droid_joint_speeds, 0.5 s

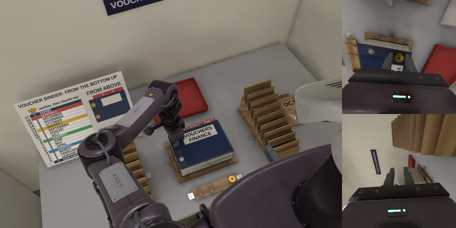R joints -36 33 -43 105 58 22 -69, 345 -200 138, 100 0 0, 0 -6 -100, 25. L joints 73 19 -94 69 -75 -12 54, 526 93 107, 1 1 -100, 100 9 1, 33. Torso joints 830. Base. Camera 6 198 1034, 56 -12 -82, -33 -94 -9

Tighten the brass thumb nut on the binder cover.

[0.00, 0.00, 0.00, 0.01, 0.00, 0.00, 0.00, 0.77, 0.01, 0.00, -0.01, 0.01, 0.00, 0.01, 2.11, 0.70, -0.002, 0.000, 0.000, 0.000]
